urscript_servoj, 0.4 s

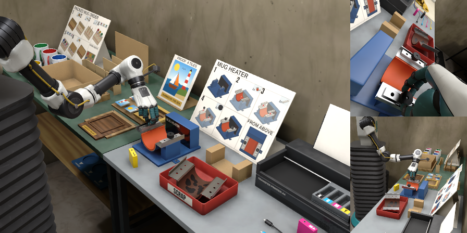R joints 27 7 72 -30 -111 103, 452 -388 107, 0 0 -100, -42 -91 0, 18, tips 13 31 124, 25 63 124, 6 64 124, -11 43 56, -22 42 51. Torso joints 440. Base. Camera -769 -1296 952, 74 48 -48, 54 -84 0
servoj([0.4638, 0.1188, 1.2612, -0.5269, -1.9300, 1.7977])
rq_move(207)
set_thumb([0.013, 0.031, 0.124])
set_index([0.025, 0.063, 0.124])
set_middle([0.006, 0.064, 0.124])
set_ring([-0.011, 0.043, 0.056])
set_little([-0.022, 0.042, 0.051])
set_torso([0.440])
set_base([0.000, 0.000, 0.0000])

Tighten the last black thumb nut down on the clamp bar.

servoj([0.3960, 0.1213, 1.3632, -0.5445, -1.8459, 1.6182])
rq_move(191)
set_thumb([0.013, 0.026, 0.124])
set_index([0.025, 0.067, 0.125])
set_middle([0.006, 0.068, 0.125])
set_ring([-0.011, 0.043, 0.055])
set_base([0.000, 0.000, -0.0002])
